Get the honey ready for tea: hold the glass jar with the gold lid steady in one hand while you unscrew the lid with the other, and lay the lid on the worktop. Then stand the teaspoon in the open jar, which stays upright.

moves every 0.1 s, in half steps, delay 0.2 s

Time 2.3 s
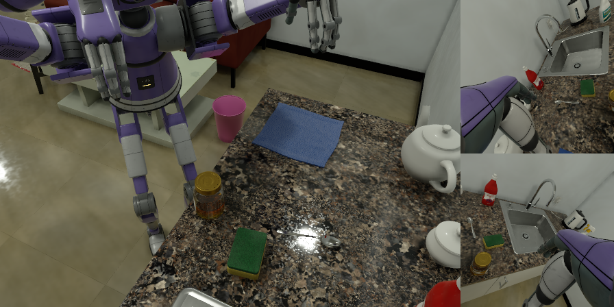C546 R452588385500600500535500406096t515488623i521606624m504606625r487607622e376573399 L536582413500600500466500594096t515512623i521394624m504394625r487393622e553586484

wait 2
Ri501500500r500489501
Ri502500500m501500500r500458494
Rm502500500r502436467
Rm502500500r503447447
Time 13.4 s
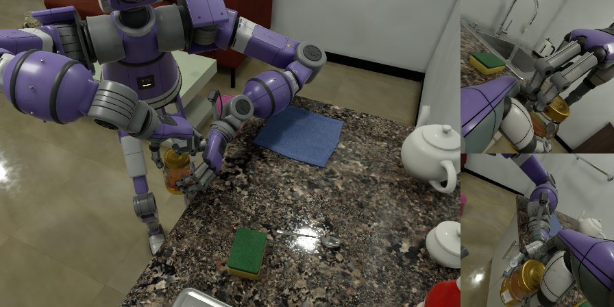C546 R471645390500600500583500556061t515509624i524586626m506585625r490540567e383583392 L470658390412534468466500594059t515489624i521416625m504414625r487414621e555642482

Rt500504500i500496500m500495500
Rt500499500i500495500m500500499
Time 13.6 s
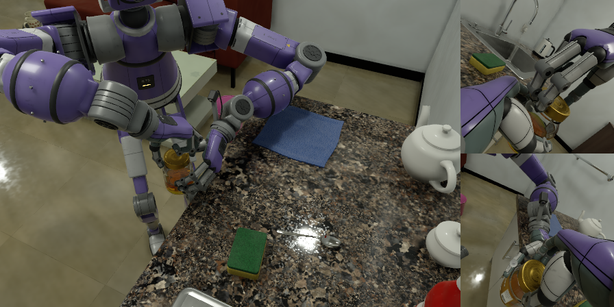C546 R471645390500600500583500556057t515511624i524584626m506582625r490540567e383583392 L470658390412534468466500594059t515489624i521416625m504414625r487414621e555642482

Ri500495500m500501500
Rt500508499i500497499m500496499r500500499
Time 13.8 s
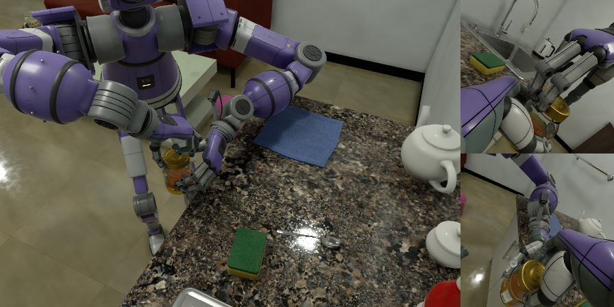C546 R471645390500600500583500556055t515511625i524581626m506581626r490540567e383583392 L470658390412534468466500594059t515489624i521416625m504414625r487414621e555642482

Rt502528495i499489498m500486497r500500497
Rt503544488i498479496m499478494
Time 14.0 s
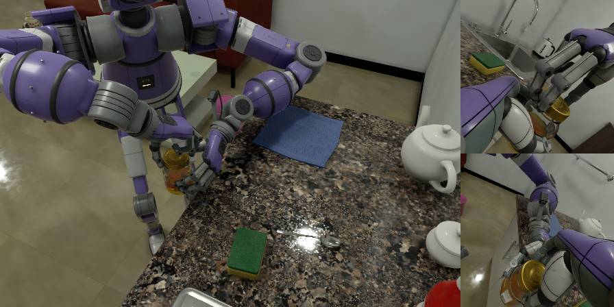C546 R471645390500600500583500556056t515510625i524580626m506582625r490540567e383583392 L470658390412534468466500594059t515489624i521416625m504414625r487414621e555642482

Rt504547485i498476495m499476493r500500497
Rt504547484i498474494m499474492r500500497
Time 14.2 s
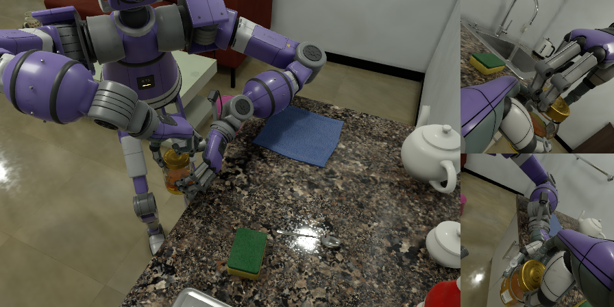C546 R471645390500600500583500556051t515514624i524580625m506580625r490540564e383583392 L470658390412534468466500594059t515489624i521416625m504414625r487414621e555642482

Rt504547483r500500497
Rr500500497
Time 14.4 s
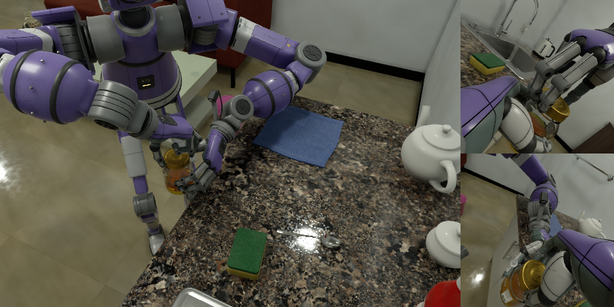C546 R471645390500600500583500556050t515514624i524579625m506580625r490540563e383583392 L470658390412534468466500594059t515489624i521416625m504414625r487414621e555642482

Rr500500497
Lt504452485m501517497
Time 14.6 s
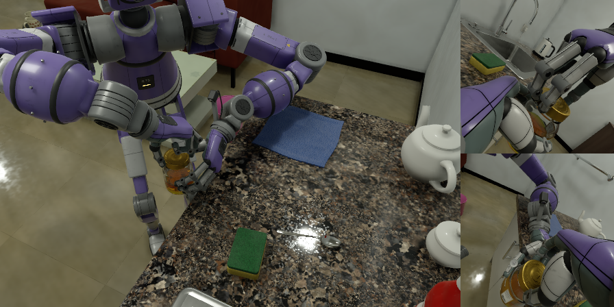C546 R471645390500600500583500556050t515514624i524579625m505580625r490540561e383583392 L470658390412534468466500594059t515489624i521416625m504414625r487414621e555642482

R500500500500498500500r500501497
R500500500500486500500
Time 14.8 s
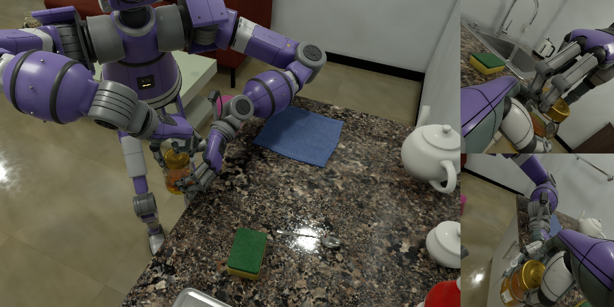C546 R471645390500600500583500556050t515514624i524579625m505580625r490540559e383583392 L470658390412534468466500594059t515489624i521416625m504414625r487414621e555642482

R500500500500474500500
R500500500500464500500i497474494r500501499
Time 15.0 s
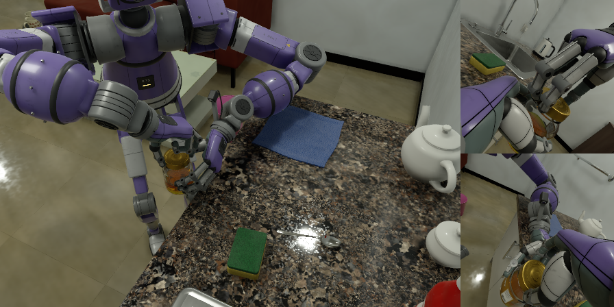C546 R471645390500600500582500558050t516514624i524579625m505580625r490541558e383583392 L470658390412534468466500594059t515489624i521416625m504414625r487414621e555642482

R499500502500456500500
R499500502499448502500
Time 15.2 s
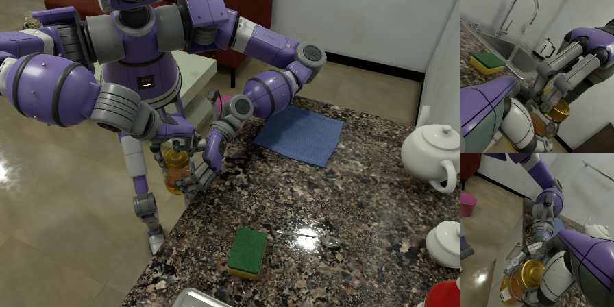C546 R471645390501600500575500566050t519514625i524579625m505579625r490541557e384585391 L470658390412534467465500594059t516489624i521416625m504414625r487414621e555642482

R499500502501442503500t494547483r500501499
R499500502501430503500t490547483
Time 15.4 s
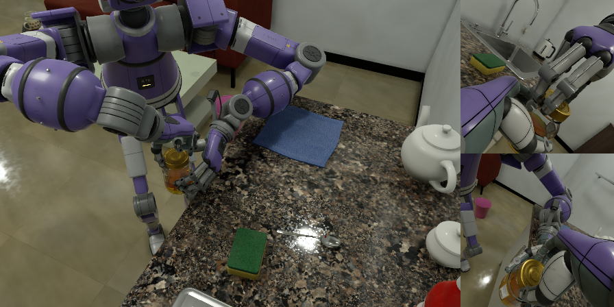C546 R471645390501600500563500577049t525514624i522579625m504577625r490542557e387587390 L469658390412535467465500594059t516489624i521416625m504414625r487415621e555642482

R497500501499418502500
R499500502499406502500t488547483
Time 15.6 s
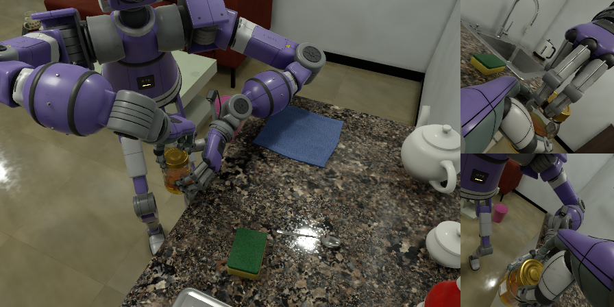C546 R471645390500600500546500589048t526515624i522579625m503577625r490542556e392590389 L469658390412534466464500593059t516489624i521416625m504414625r488415621e555643482

R500500500499402502500
R502498501499398502500
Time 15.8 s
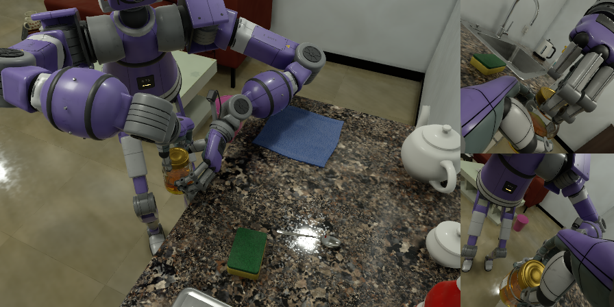C546 R470645390501600500515500599050t517514624i523579625m504579625r490543556e400592389 L470658390412534467464500593059t516489624i521416625m504414625r488415621e555643482

R502498501497398501500t504547483i498476494m501473491e580500524
R504498502497398501500e566476534
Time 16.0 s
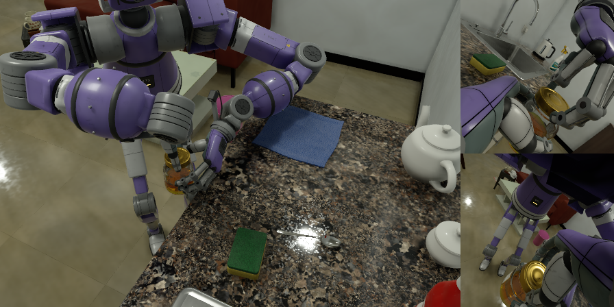C546 R470645390500600501479500598050t510514624i524578625m505580625r490543556e409594389 L470658390412534467465500594059t515489624i521416625m504414625r488414621e555642483

R503496504498398499500t507547483e556452540
R501496503498396499500e542446540
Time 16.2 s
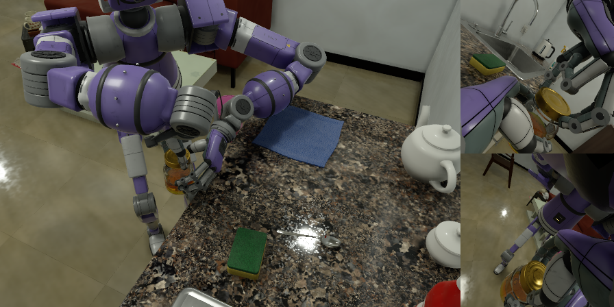C546 R470645390500600501437500578050t509514624i525577625m507580625r490543556e421594393 L470658390412534467465500594059t514489624i522417625m505414625r488414621e555642483

R500498500497394501500t508547483m499474491
R502498501497396501500
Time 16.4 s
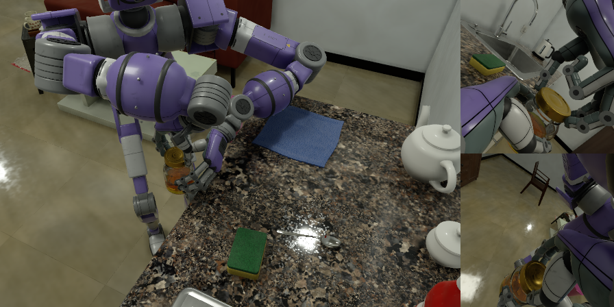C546 R470645390500600501418500557050t510514624i525577625m507580625r490543556e423591396 L470658390412534467466501594059t514489624i522417625m505414625r488414621e555642483

R502498501498398499500e490470511
R500498500499398497500t507548483e477462509
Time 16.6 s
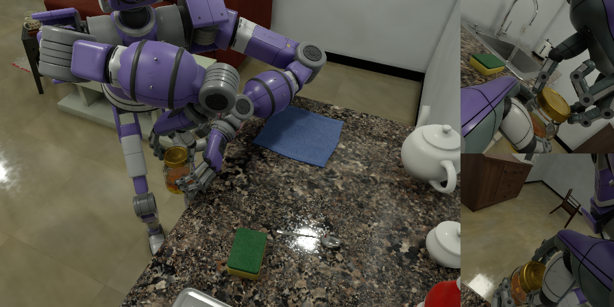C546 R470645390499600501401499512050t511514624i526577625m507580625r490543556e426586399 L470658390412534467466501594059t514489624i522417625m505414625r488414621e555642483

R500496500498396499500
R501496503498400499500
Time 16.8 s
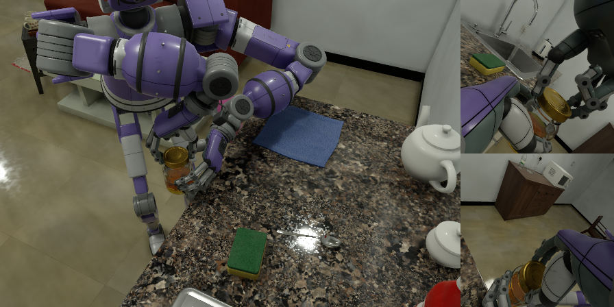C546 R471645390500600501403500475050t512514624i526577625m507580625r490543556e424582400 L470658390412534468466500594059t514489624i522417625m505414625r488414621e555642482

R500498500501398498500t507548483e446474492 Lt506452485i498528494m500516497
R500498500501396498500e432486483
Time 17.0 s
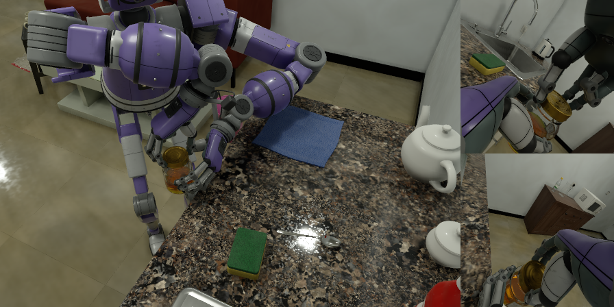C546 R471644390499600500414499450050t512514624i526577625m507580625r490543556e422581400 L470658390412534468466500594059t514489624i522417625m505414625r488414621e555642482

R499498502499394497500
R499498502499396497500
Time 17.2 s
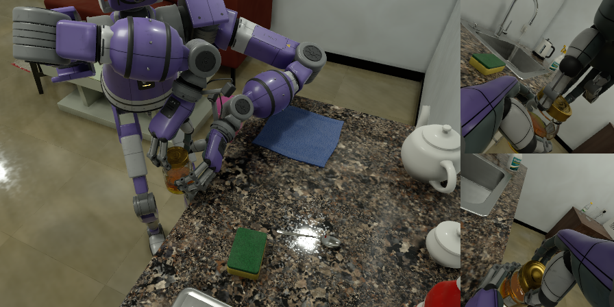C546 R471644390499600501438500421050t514514624i526577625m507580625r490543556e417578399 L470658390412534468466500594059t515489624i521416625m504414625r488414621e555642482

R499498502500398500500
R499498502500398500500
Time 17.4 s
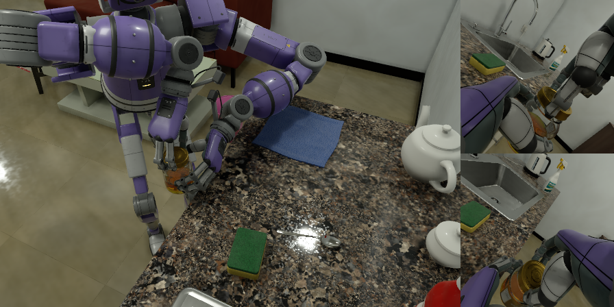C546 R471644390500600500473500404050t515513624i526577625m507579625r490543556e409578397 L469658390412534468466500594059t516490624i520416625m504414625r487415621e555642482

R499498502501396498500t506548483i496476494
R499498502501396498500e399536486
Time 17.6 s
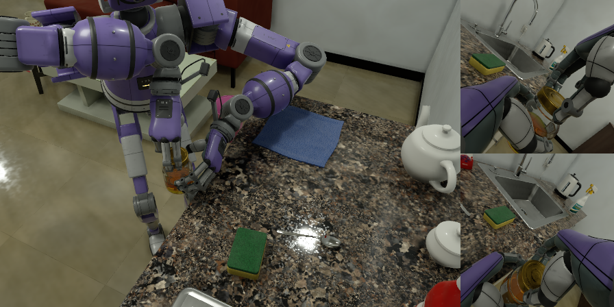C546 R471644390499600500509500400050t515514624i526577625m507579625r490543556e400579395 L470658390412534468465500594059t516490624i520416625m504414625r487415621e555642482

R499498502501398498500
R499498502502406496500
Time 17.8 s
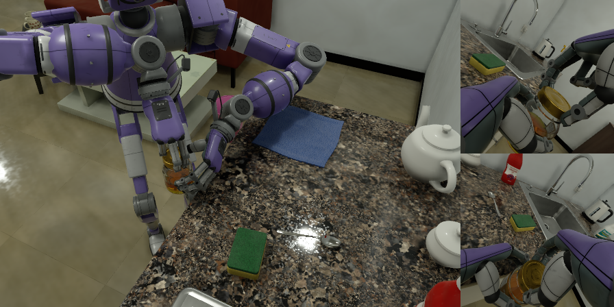C546 R471644390499600500545501411050t516513624i525578625m507579625r490543556e390583392 L470658390412535467465500594059t516490624i520416625m504414625r487415621e555642482

R499498502502418496500
R500496500501434498500e465528498
